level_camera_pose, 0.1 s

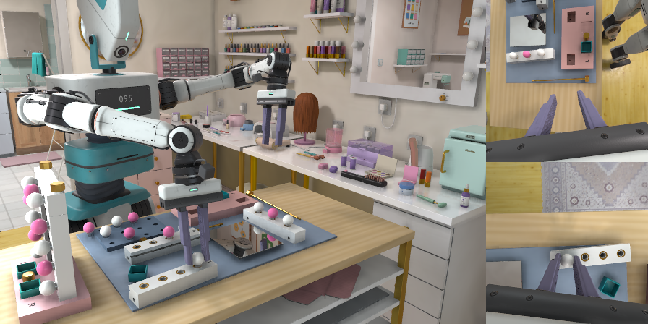R -98 444 826, 9 98 -17, -91 1 -42, 27. L 97 296 1330, -8 97 -24, -69 12 72, 47. Base. Camera 503, 0 27 96, 100 -1 0
R475611457509598483409501458027 L524574583492597476431512572047 B500500500

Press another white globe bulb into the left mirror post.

R475617457508598485410500457000 L525574582492597477431511572047
